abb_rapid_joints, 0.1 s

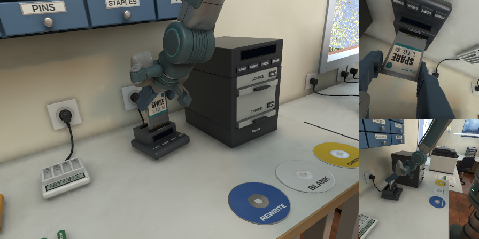R joints -23 53 98 21 -23 -13, 737 258 143, 75 16 -64, -21 98 0, 76. Torso joints 340. Camera 140 475 359, 81 -44 -40, -51 -86 -9
MoveAbsJ [-22.7,53.4,98.4,21.2,-22.8,-12.8], vmax, fine, tool0;
g_MoveTo 76.4;
Set_torso [340.2];

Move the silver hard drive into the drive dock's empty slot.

MoveAbsJ [-22.8,53.8,98.3,21.1,-23.2,-12.7], vmax, fine, tool0;
g_MoveTo 50.0;
